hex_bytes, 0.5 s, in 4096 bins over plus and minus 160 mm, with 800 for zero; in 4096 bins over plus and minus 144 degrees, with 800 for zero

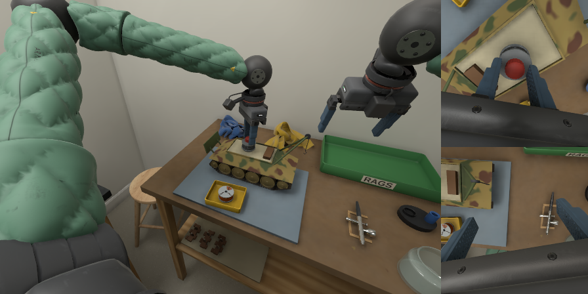R 301 212 396, 6 94 34, 99 0 -16, 110. L 96 330 550, 0 100 0, -25 0 97, 36. Camera 476, 0 56 83, 100 0 0

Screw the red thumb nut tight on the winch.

80080080080080080000A8018018008038004AEACC
